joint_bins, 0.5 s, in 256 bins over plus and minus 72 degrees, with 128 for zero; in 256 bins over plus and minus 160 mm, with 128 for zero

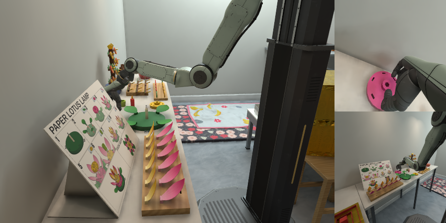R joints 36 20 78 19 -64 -18, 639 -291 43, 7 13 -99, 95 -31 2, 26, tips 22 25 129, 22 88 131, 8 52 87, -13 48 78. Torso joints 650. Base. Camera 572 877 517, -18 -91 -38, -98 20 0

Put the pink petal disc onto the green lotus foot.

128 128 126 128 130 128 61 128 129 128 128 127 128 128 128 128 128 128 128 128 128 128 128
